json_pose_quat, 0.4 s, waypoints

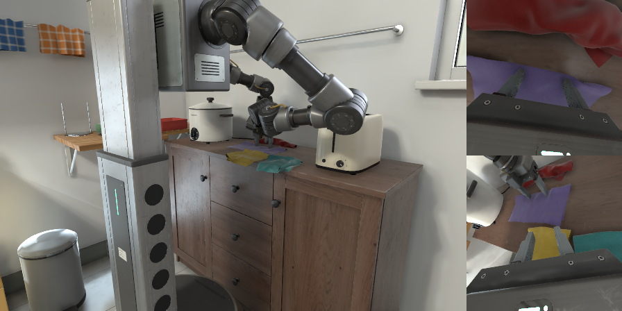R 417 -94 891, 67 47 -57, 32 -88 -35, 40. L 613 28 814, 0 0 -100, -9 -100 0, 76. Base. Camera -528 -755 1080, 74 64 -23, 65 -76 -1
{"right": {"position": [0.417, -0.094, 0.891], "rotation": [0.230, -0.884, -0.075, -0.401], "gripper": 0.040}, "left": {"position": [0.613, 0.028, 0.814], "rotation": [0.001, -0.999, 0.045, 0.002], "gripper": 0.076}, "base": [0.000, 0.000, 0.000]}

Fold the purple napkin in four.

{"left": {"position": [0.613, 0.028, 0.811], "gripper": 0.066}}
